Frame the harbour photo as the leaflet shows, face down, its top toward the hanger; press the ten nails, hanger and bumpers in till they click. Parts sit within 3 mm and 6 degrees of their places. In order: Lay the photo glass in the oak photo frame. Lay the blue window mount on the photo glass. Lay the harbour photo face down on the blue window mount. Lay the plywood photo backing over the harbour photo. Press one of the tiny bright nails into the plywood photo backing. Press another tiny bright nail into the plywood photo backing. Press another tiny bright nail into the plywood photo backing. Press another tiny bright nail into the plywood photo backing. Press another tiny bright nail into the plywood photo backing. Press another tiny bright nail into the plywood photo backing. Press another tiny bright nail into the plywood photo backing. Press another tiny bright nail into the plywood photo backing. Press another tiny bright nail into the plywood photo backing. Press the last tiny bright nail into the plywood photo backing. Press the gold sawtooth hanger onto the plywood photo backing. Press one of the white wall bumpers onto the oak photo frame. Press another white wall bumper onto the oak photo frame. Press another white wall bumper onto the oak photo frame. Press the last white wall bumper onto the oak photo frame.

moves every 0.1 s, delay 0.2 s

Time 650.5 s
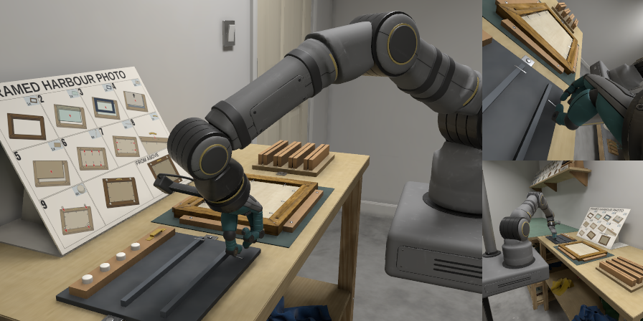C516 R500584414501600500560500580003t514528590i515551592m505537562e550507426

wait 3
R500499502
hold
hold
R501501502
R501503502
R501506501500500501500
R500507501
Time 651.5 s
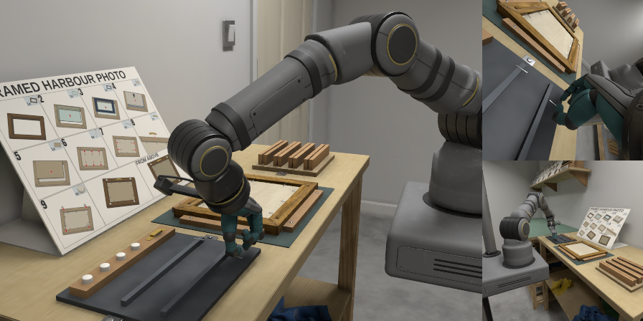C516 R500584414500600500560500580003t514528590i515551592m505537562e550507426

R500507501
R500506501
hold
hold
hold
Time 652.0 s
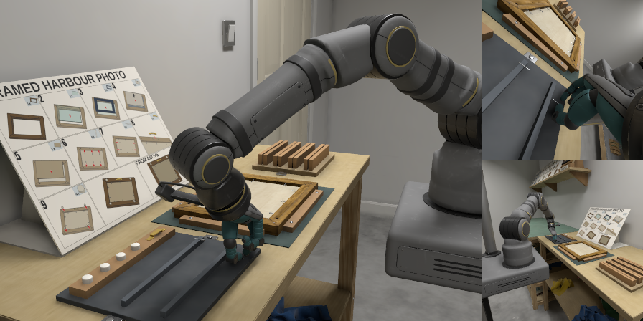C516 R500587414500600500560500580003t514528590i515551592m505537562e550508425

Rt500504500i500495500
hold
Rt500504500
Rt500504500i500495500
hold
Rt500503500i500497500
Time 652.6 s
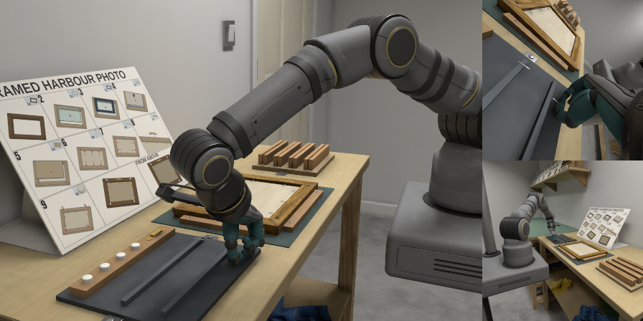C516 R500587414500600500560500580000t514532591i516545592m505536562e550508425

Rt500500499i500499499
Rt501502498i501497498m500500499
Rt501503498i501496498m500500497
Rt501504498
Rm500500497
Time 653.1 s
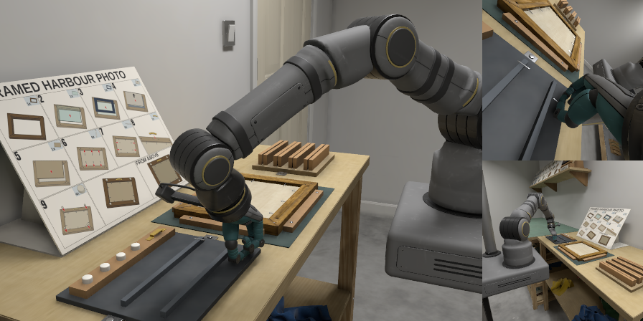C516 R500587414500600500560500580000t515533590i516544591m505537561e550508425

Rm500500497
R500499501
R500496501
R500492501m500500497
R500485502500499500500
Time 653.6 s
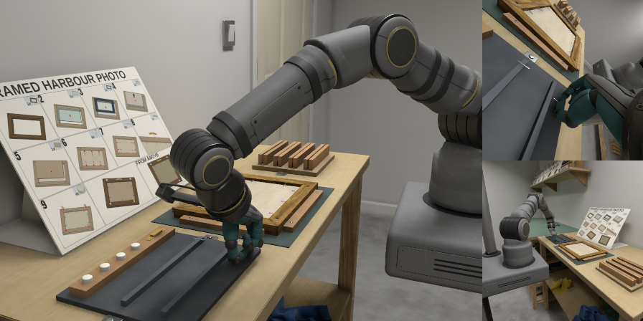C516 R500587414500600500560500580000t515533591i516544592m505537557e550508425

R500481503
R500480507500496500500
R500483513500492500500
R501487521500487500500
R500492528501482500500
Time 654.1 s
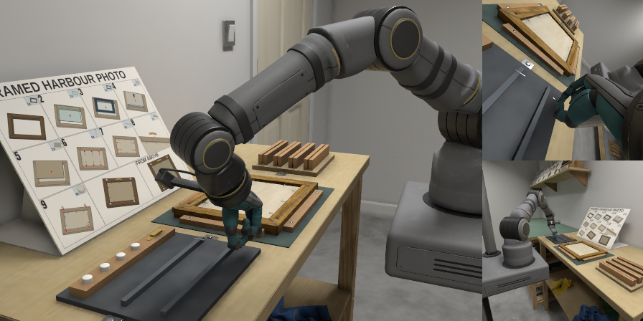C516 R500581416499600500557500582000t515533591i516544592m505537555e552504427

R500496532501479500500
R499498534501476500500
R499499533500475500500
R499499532500475500500
R499499531500475500500
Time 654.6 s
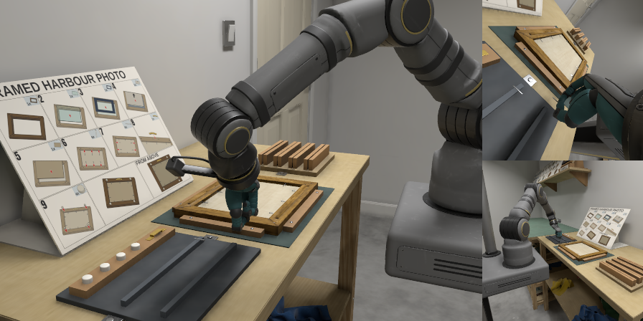C516 R500579428499600500532500595000t515533591i516544592m505537555e557495431

R499499530500475500500
R498499528500475500500
R498499527500475500500
R499499525500475500500
R499500524500475500500
